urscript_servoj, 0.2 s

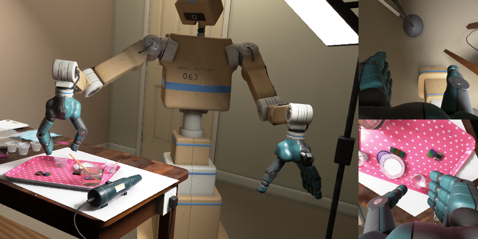R joints 28 54 76 -131 109 -102, 506 -566 85, -6 -4 -100, 14 -99 3, 59, tips 0 -44 181, 43 40 184, 14 40 184, -14 40 184, -43 40 184. L joints 49 13 57 14 -102 97, 656 241 5, 0 0 -100, 0 -100 0, 156, tips 0 97 180, 43 -93 183, 14 -93 183, -14 -93 183, -43 -93 183. Torso joints 444. Camera 1758 -339 455, -97 15 -20, 13 99 8
servoj([0.4968, 0.9413, 1.3308, -2.2869, 1.9085, -1.7774]) # right
rq_move(159) # right
set_thumb([0.000, -0.044, 0.181]) # right
set_index([0.043, 0.040, 0.184]) # right
set_middle([0.014, 0.040, 0.184]) # right
set_ring([-0.014, 0.040, 0.184]) # right
set_little([-0.043, 0.040, 0.184]) # right
servoj([0.8558, 0.2230, 0.9920, 0.2504, -1.7783, 1.6931]) # left
rq_move(0) # left
set_thumb([0.000, 0.097, 0.180]) # left
set_index([0.043, -0.093, 0.183]) # left
set_middle([0.014, -0.093, 0.183]) # left
set_ring([-0.014, -0.093, 0.183]) # left
set_little([-0.043, -0.093, 0.183]) # left
set_torso([0.444])

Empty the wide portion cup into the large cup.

servoj([0.4963, 0.9378, 1.3270, -2.2897, 1.9069, -1.7796]) # right
rq_move(160) # right
set_index([0.043, 0.041, 0.184]) # right
set_middle([0.014, 0.041, 0.184]) # right
set_ring([-0.014, 0.041, 0.184]) # right
set_little([-0.043, 0.041, 0.184]) # right
servoj([0.8565, 0.2227, 0.9852, 0.2507, -1.7748, 1.6918]) # left
